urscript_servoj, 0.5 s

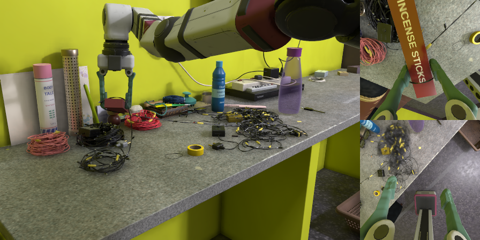R joints 89 12 33 -157 105 -145, 619 -50 300, 22 12 -97, -31 -93 -18, 100. L joints 53 50 40 32 -107 -17, 468 559 142, -7 4 -100, 10 -99 -4, 43. Torso joints 699. Camera -392 372 355, 96 3 -29, 3 -100 0
servoj([1.5526, 0.2144, 0.5757, -2.7418, 1.8303, -2.5269]) # right
rq_move(0) # right
servoj([0.9252, 0.8751, 0.6974, 0.5512, -1.8697, -0.2994]) # left
rq_move(146) # left
set_torso([0.699])

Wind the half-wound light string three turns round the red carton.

servoj([1.5521, 0.2145, 0.5776, -2.7417, 1.8315, -2.5260]) # right
servoj([0.9854, 0.7031, 0.6791, 0.0804, -1.8793, -0.2626]) # left
rq_move(170) # left
